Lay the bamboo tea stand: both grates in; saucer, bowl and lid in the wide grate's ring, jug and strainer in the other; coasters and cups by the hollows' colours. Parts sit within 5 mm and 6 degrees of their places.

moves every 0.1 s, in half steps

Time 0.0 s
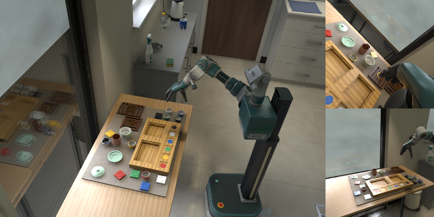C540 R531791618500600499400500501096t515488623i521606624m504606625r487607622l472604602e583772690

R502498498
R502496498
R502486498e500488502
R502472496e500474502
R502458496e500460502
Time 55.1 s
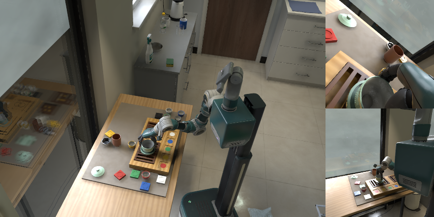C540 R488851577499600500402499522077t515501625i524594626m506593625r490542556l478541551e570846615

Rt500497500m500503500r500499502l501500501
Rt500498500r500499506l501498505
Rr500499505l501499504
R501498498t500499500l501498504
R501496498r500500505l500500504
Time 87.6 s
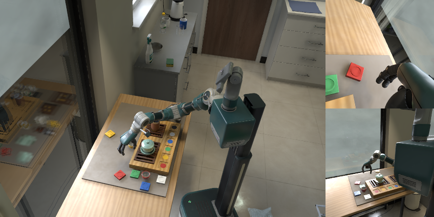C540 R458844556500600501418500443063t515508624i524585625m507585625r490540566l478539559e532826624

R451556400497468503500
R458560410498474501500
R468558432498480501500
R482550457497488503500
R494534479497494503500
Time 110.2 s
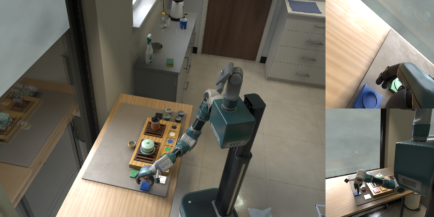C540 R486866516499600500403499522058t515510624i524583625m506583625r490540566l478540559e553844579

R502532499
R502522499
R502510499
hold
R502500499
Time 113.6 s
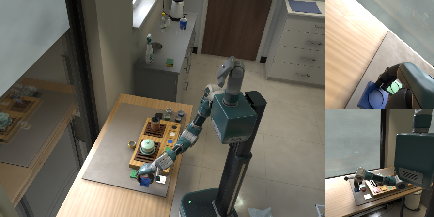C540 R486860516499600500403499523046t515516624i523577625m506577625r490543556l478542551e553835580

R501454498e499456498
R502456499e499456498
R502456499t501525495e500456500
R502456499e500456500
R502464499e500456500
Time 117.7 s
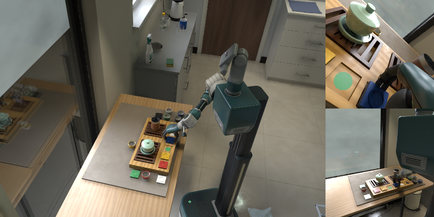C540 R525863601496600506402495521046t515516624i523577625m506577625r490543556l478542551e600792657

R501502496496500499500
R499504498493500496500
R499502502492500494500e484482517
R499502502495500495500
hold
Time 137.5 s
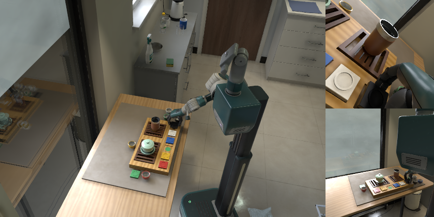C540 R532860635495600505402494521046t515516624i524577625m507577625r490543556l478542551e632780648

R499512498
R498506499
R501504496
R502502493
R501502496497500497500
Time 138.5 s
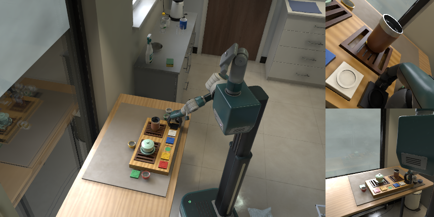C540 R532863635499600501402498521046t515516624i524577625m507577625r490543556l478542551e629779651

hold
Rt502518497i499491499m499491498
Rt501506500i500497500m500497500
Rt500499500i500501500m500501500
Ri500501500m500501500
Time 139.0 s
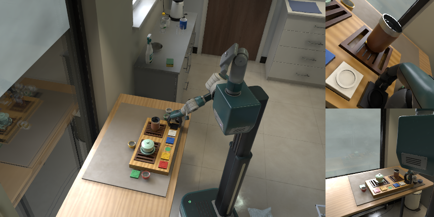C540 R532863635499600501402499521050t516514625i524578626m507578626r490543556l478542551e629779651

Rt500499500i500502500m500502500
Rt500498500i500502500m500502500
Rt500496500i500504500m500504500
Ri500503500r500499501l500500501
Rt500499500r500498504l500498504
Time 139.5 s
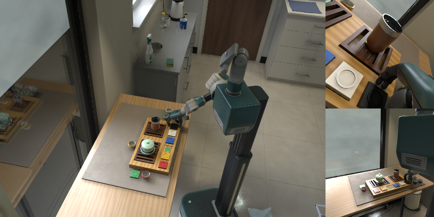C540 R532863635499600501402499521057t516510625i524582626m507582626r490543556l478542551e629779651

Rl500499503
Rr500498506l501498505
Rr500500504l500500503
R499498498r500500504l500500503
R499486498r500500502l500500502
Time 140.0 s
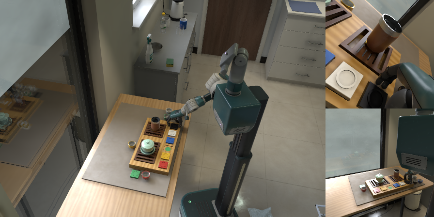C540 R532863635499600501402499521057t516511625i524582626m507583626r490541563l478540557e629779651

R497470497r500500502
R490452480r500500502l501500501
R480440458500498500500l501500501
R466434426r500499501e470518513
R455438402500496500500
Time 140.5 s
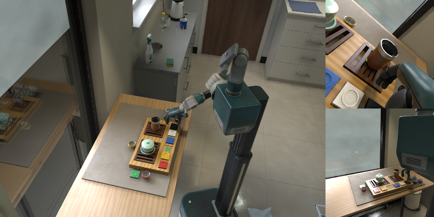C540 R527849624498600501402498520057t516511625i524582626m507583626r490540566l479540559e627778653

R447444388500494500500
R444450385
R445458381500494500500
R444466379499494498500
R444474377499494498500
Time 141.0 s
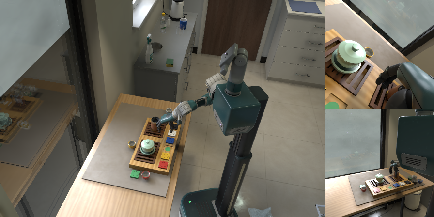C540 R515838597498600501401498516057t516511625i524582626m507583626r490540566l479540559e604802646

R441482375500492500500
R441494373500492500500
R443504375498494501500
R446514376498494501500e418540401
R448524377498494501500e427526406
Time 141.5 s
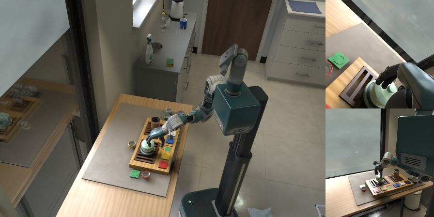C540 R499838562499600501400499510057t516511625i524582626m507583626r490540566l479540559e577820620

R449538381500494500500
R453550387498494501500
R458560398498494501500e446500443
R466564412e439492468
R477556440499498502500e449490488
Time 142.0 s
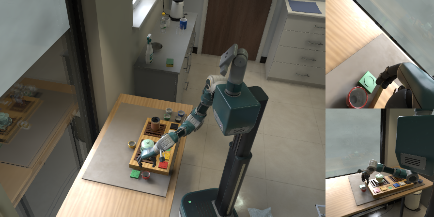C540 R488852535499600501400499506057t516511625i524582626m507583626r490540566l479540559e561822601

R488544466e476494495
R497526488t499501500
hold
hold
R502500499
hold
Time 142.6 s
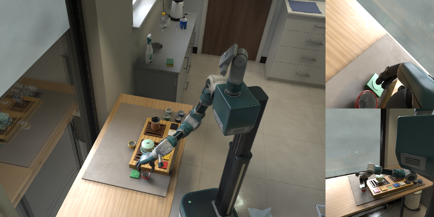C540 R486857533499600500400499505056t515511625i524582626m507583626r490540566l479540559e558821600

hold
R504498499
R506498498
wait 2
R502500499
hold
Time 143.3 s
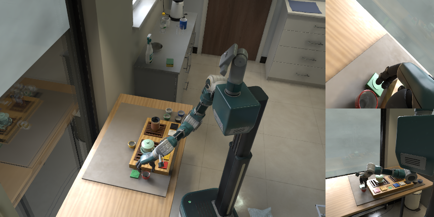C540 R487857533499600500400499505056t515511625i524582626m507583626r490540566l479540559e559822600

R502508499
R502522499
R502534499
R502538499
R502536499
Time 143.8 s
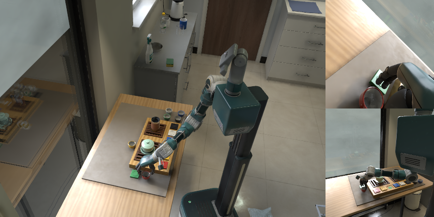C540 R486864533499600500400499505056t515511625i524582626m507583626r490540566l479540559e560822600

R502528499
R503516497
R503506497
hold
hold
Rt500505500i500495500m500494500
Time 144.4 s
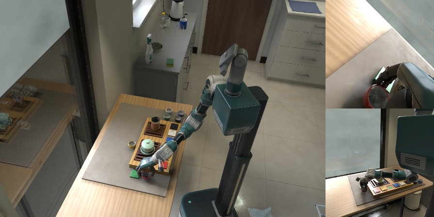C540 R487867533499600500400499505056t515511625i524582626m507583626r490540566l479540559e561822600

R502500499t500511500i500489500m500488500
Rt501504500i500498500m500498500
Rt501513498i499494499m500494498r500501498l500500499
Rt502522495i499490498m499491497r500500497l500500497
Rt502527493i499486497m499487496
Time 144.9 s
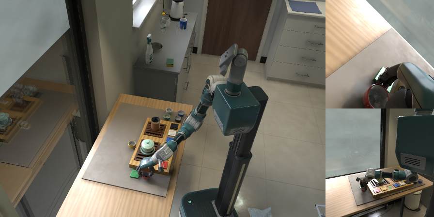C540 R487867533499600500400499505040t515521624i524576625m506575625r490540564l479540557e561822600

Rr500500497
Rt502527493i499484497m500486496r500500497l501501498
Rl501501498
Rr500500497l501501498
Rt503527492l500500498
R501498498t503526493i498486498m500488497r500501497l500500498
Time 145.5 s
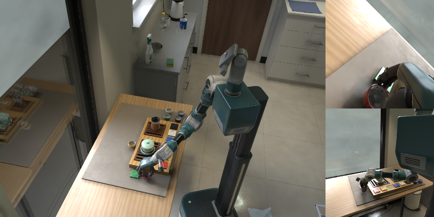C540 R487867533499600500400499505039t515520624i524575625m506574625r490540560l479541554e561822600

R501492498t503525493i498487497l500500498
R501480498t502524494m500489497
R512460505500498500500t502523494i498488497r499501499l500501499
R531442514500496500500t502522495r499501499e506498527
R556434530500494500500m499490497l500501499e520498546
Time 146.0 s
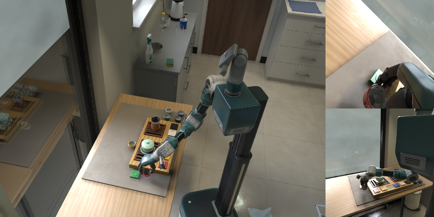C540 R489860534498600500400498504039t515520624i524575625m507574625r490542557l478541552e561822602

R581434543500492500500i499488498r500501499e536498560
R592446553502492499500e549494571
R591462557501492498500e552488574
R573482552501494498500
R546504539500496500500
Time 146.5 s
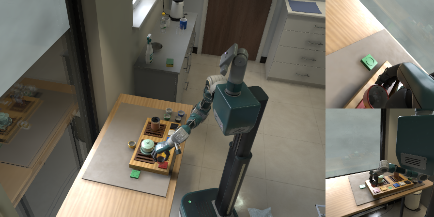C540 R510848547499600500400499497039t515520624i524575625m506574625r490542556l478542551e573820620

R523512521500498500500
R510508507
hold
hold
hold
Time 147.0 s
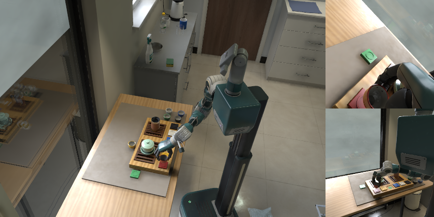C540 R513850550499600500400499496039t515520624i524575625m506574625r490542556l478542551e576819624

R502510499
R502522499
R504528499
R504526499
R502518499
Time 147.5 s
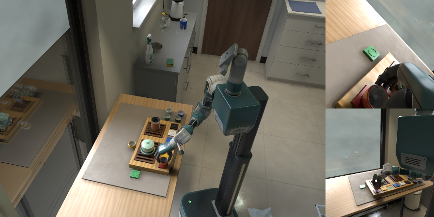C540 R513855550499600500400499496039t515520624i524575625m506574625r490542556l478542551e577819624

R500512500
R502508499
R501504498
R501502498
hold
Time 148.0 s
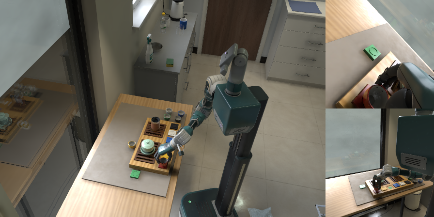C540 R513857550499600500400499496039t515520624i524575625m506574625r490542556l478542551e578819624

hold
Rt501512498i499494499m500495499
Rt501500500i500499500m500499500
Rt500499500i500501500m500501500
Rt500499500i500502500m500502500
Rt500499500i500502500m500502500
Rt500498500i500503500m500503500
Rt500491500i500507500m500507500r500500503l500499503
Rt500493500i500505500m500506500r500499504
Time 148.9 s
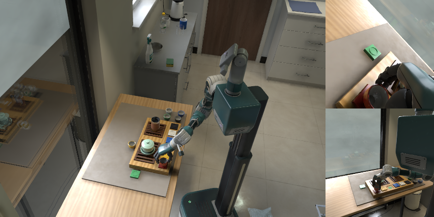C540 R513857550499600500400499496053t515513625i524582625m506581625r490542558l478541552e578819624

Rr500497504l501498506
Rr500499505l500499503
Rl500500503
R502498499r500500504l500500502
R502490499r500500502
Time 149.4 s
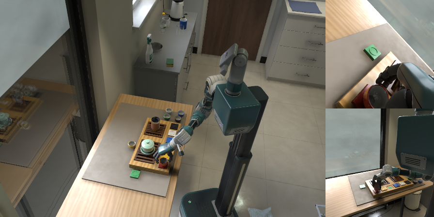C540 R513857550499600500400499496058t515510624i524583625m506583625r490540564l478540558e578819624

R502476499r500500502
R493462498l500500501
R479452493500504500500r500500501e469504486
R451458483500508500500r500500501
R415480472500514500500l501499501
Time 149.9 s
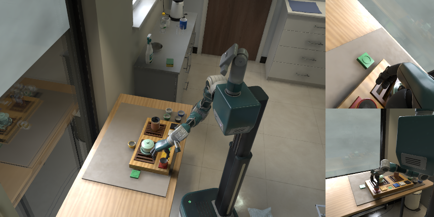C540 R506847548499600500400499500058t515510624i524583625m506583625r490540566l478540559e572820621

R388506463502518499500
R374522461502522499500e422502416
R379534462500524500500e427496421
R390546465501522502500e427486435
R418550474501516502500e435482460
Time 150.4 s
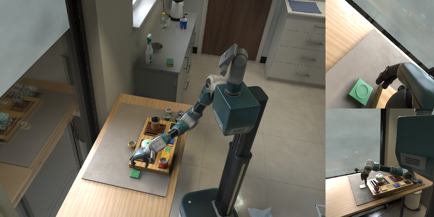C540 R475855539500600501402500519058t515510624i524583625m506583625r490540566l479539560e553820600

R450548485501510502500e461486480
R480536495
R498518499
R502504499
hold
Rt500501500
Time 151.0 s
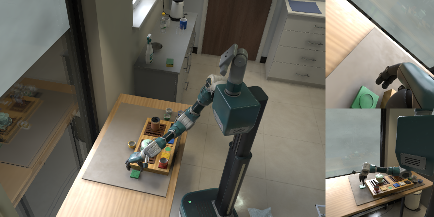C540 R470861538499600501403499522058t515510624i524583625m506583625r490540566l479539560e548818597

R501508498
R501522498499502502500
R503532497
R504538499
R502534499
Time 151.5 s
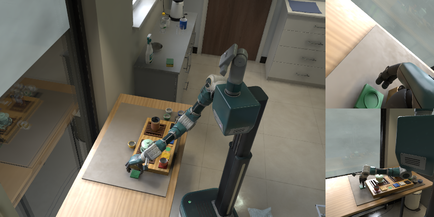C540 R470867538499600500403499523057t515511624i524583625m506583625r490540566l479539560e549819596

R502526499
R502514499
R501506498
hold
hold
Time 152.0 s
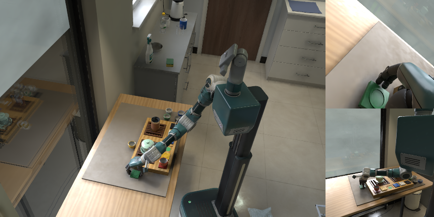C540 R470872538499600500403499523057t515511624i524583625m506583625r490540566l479539560e550819595

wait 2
Rt500503500i500497500m500497500
R502498499t500505500i500495500m500495500
Ri500495500
R502498499t500504500i500495500m500495500
Rt501500500i500499500m501500500
Rt501511499i499495500m500496499r500500499l500500499
Rt502523496i499491499m500491498r500500497l500500497
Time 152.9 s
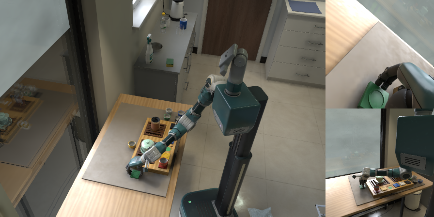C540 R470871538499600500403498523049t515514625i524578625m506578625r490540566l479539559e550819595

Rt502530493i498486498m499487497l501500497
Rt502528493m500487496r500500497
Rt502529493i499483497m500484496r500500497l501501497
hold
Rr500500497
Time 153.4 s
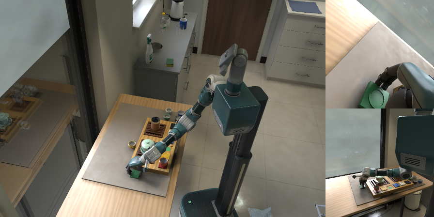C540 R470871538499600500403498523046t515516624i524577626m507578625r490540561l479540555e550819595

R503496497t502528493i498485497m499486496r500500497l500500498
R503484497t501526494i498486498m499487497l500500498
R506468498t501524495i498487498r500501497l500500498
R521444507t501523495m500488497l500501498
R544424515i499488498e512502534
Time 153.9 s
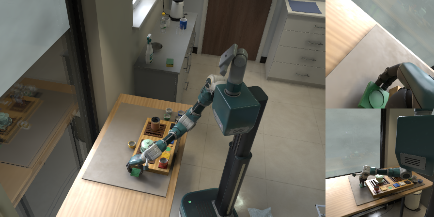C540 R471865538498600500403498523046t515516624i523578626m506578625r490541557l479540552e551819597

R571416530t501522495r499501499
R591418543l500501499
R603432556
R607446567t502524495i499487498r500502499e560498579
R606466580t502526495m499487497e568488593
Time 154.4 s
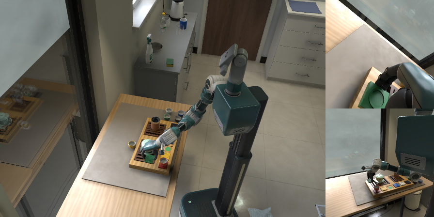C540 R494846550498600500403498523046t515516624i524577626m506578625r490542556l478542551e562820613

R602482589e575476603
R595502598
R585520601
R569540597t502525495
R551552585
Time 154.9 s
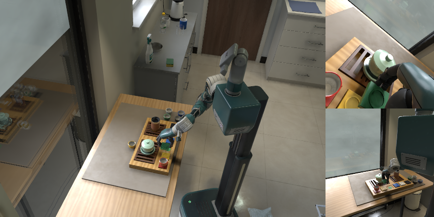C540 R517848576498600500403498523046t515516624i524577626m506577625r490543556l478542550e583809642

R531554558e535446563
R516546529
R507526509
R502510499
hold
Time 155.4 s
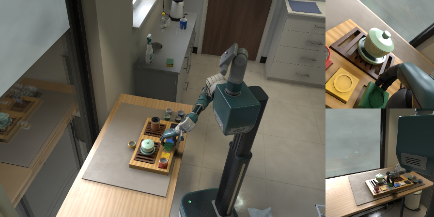C540 R521857584499600500403499523046t515516624i524577626m506577625r490543556l478542550e589802650

hold
R500510500507498502500
R498522501510498505500
R499524498510498505500
R501518496
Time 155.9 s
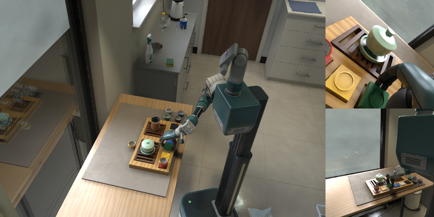C540 R520861584496600505402495521046t515516624i524577626m506577625r490543556l478542550e589804648

R501512498
R501508498
R503504497
R505502495
R503502495495500497500
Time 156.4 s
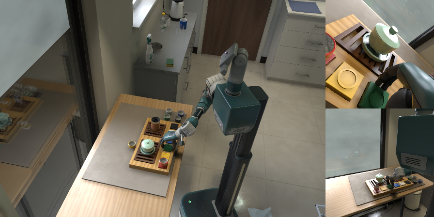C540 R520863584495600506402494521046t514516624i524577626m506577625r490543556l478542550e590804647

R499504498493500496500
R499504502493500496500
R499502502495500497500
R500502500498500499500
hold
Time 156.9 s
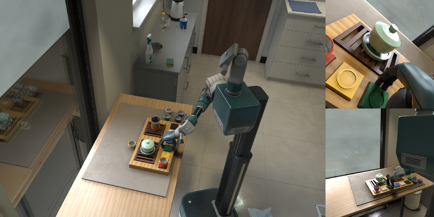C540 R520863584499600501402499521046t515516625i524577626m506577625r490543556l478542550e589803649

hold
Rt501512498i500494499m500494498
R500502500t500499500i500499500m500499500
Ri500501500m500501500
Rt500499500i500502500m500501500
Rt500498500i500502500m500502500
Rt500497500i500503500m500503500
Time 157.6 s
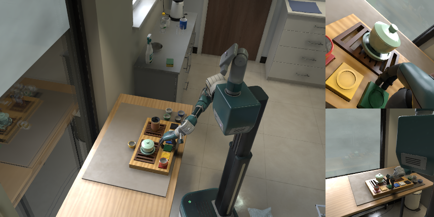C540 R520863584499600501402499521050t515514624i524580626m506580626r490543556l478542550e589803649

Rt500495500i500504500m500504500
Rt499494500i500502500m500502500
Rt499494500
Rt499494500
Rt499494500
hold
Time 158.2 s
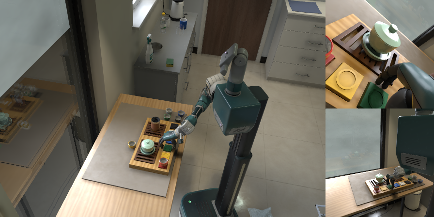C540 R520863584499600501402499521057t515510624i524583626m506582626r490543556l478542550e589803649

R501492498
R501478498
R492450500500494500500t500501500r500498502l500499502
R478422502500482500500t501504500r500499504l500498505e460464541
R454404505500468500500r500498507l500499504e431442557
